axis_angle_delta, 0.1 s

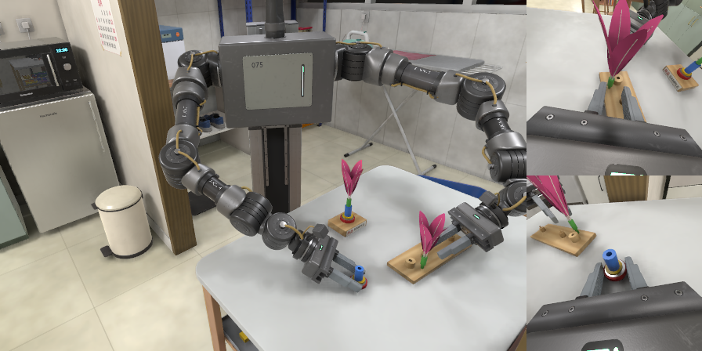R 658 128 795, 38 82 -42, 91 -42 0, 39. L 625 323 839, 14 -86 -49, -99 -17 0, 28. Base. Camera 1233 -89 1396, -88 2 -48, 5 100 -4

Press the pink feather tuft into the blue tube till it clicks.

right position: 0.0 0.0 0.0; rotation: 0.11 -0.98 -0.19 0.1; gripper: 3.2
left position: 0.7 -0.5 -0.6; rotation: -0.98 0.05 0.21 1.2
base: 0.0 0.0 0.0
